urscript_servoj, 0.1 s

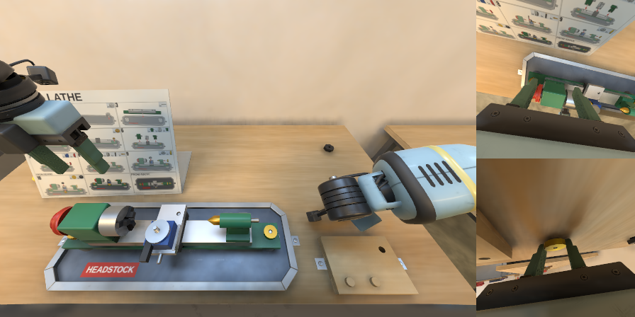R joints 133 44 -130 133 61 -103 -21, 411 -332 18, 28 -64 -71, 92 39 1, 38. L joints 141 64 -88 122 110 -104 -120, 396 297 212, 1 0 -100, 1 -100 0, 69. Torso joints 396. Base. Head 0 46. Camera 198 0 441, 69 0 -72, 0 -100 0
servoj([2.3261, 0.7592, -2.2638, 2.3289, 1.0590, -1.7938, -0.3690]) # right
rq_move(167) # right
servoj([2.4578, 1.1255, -1.5369, 2.1251, 1.9272, -1.8070, -2.0889]) # left
rq_move(96) # left
set_torso([0.396])
set_base([0.000, 0.000, 0.0000])
set_head([0.0007, 0.8085])

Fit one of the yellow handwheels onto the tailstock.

servoj([2.3359, 0.7583, -2.2663, 2.3315, 1.0675, -1.7920, -0.3708]) # right
rq_move(190) # right
servoj([2.4545, 1.1263, -1.5388, 2.1263, 1.9247, -1.8045, -2.0895]) # left
set_torso([0.398])
set_base([0.000, 0.000, 0.0001])
